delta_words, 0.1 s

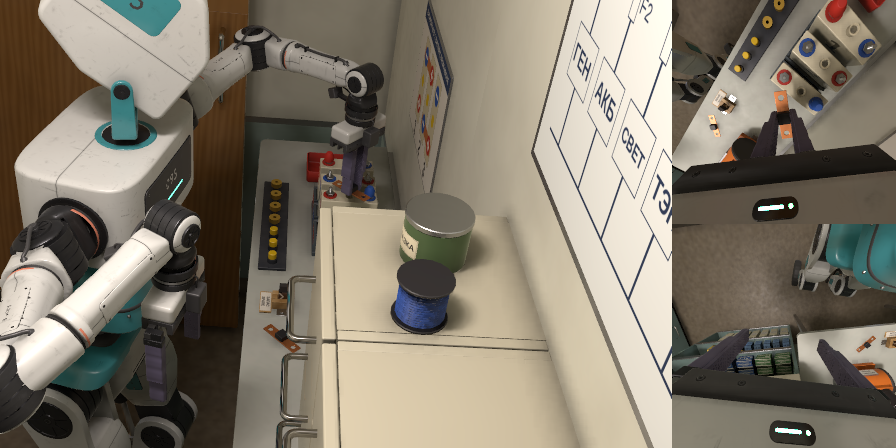R -158 965 938, 0 100 0, 23 0 97, 128. L 131 1038 1573, 0 100 -1, 66 1 75, 21. Base. Camera 1253, 5 59 81, 100 -9 0

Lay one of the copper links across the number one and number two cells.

R right 0 L right 17 up 11 away 51 tipaway 1 cw 16 close 21
